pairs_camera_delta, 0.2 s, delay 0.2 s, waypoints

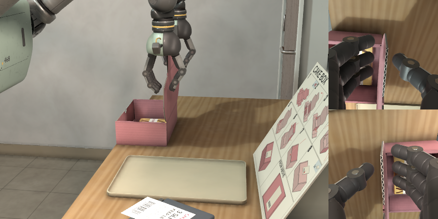R 1 -66 1251, 2 96 29, -99 -2 14, 23, tips 0 -21 145, 23 19 147, 0 19 146, -23 19 147. L 46 -154 1528, 2 95 31, 99 3 -15, 23, tips 0 21 145, 23 -20 146, 0 -19 146, -23 -20 146. Base. Camera 508, -2 -95 -30

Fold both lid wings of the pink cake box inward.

R: position x=+0 y=+0 z=+0 rotation rx=+0.0 ry=+0.5 rz=+0.0 grip=-13 thumb thumb_x=+0 thumb_y=+6 thumb_z=+0 index index_x=+0 index_y=-8 index_z=+0 middle middle_x=+0 middle_y=-8 middle_z=+0 ring ring_x=+0 ring_y=-8 ring_z=+0 | L: position x=-1 y=+0 z=+0 rotation rx=+0.0 ry=+0.1 rz=-0.2 grip=-15 thumb thumb_x=+0 thumb_y=-8 thumb_z=+0 index index_x=+0 index_y=+8 index_z=+0 middle middle_x=+0 middle_y=+8 middle_z=+0 ring ring_x=+0 ring_y=+6 ring_z=+0 | base forward=+0 left=+0 turn_left=+0.0
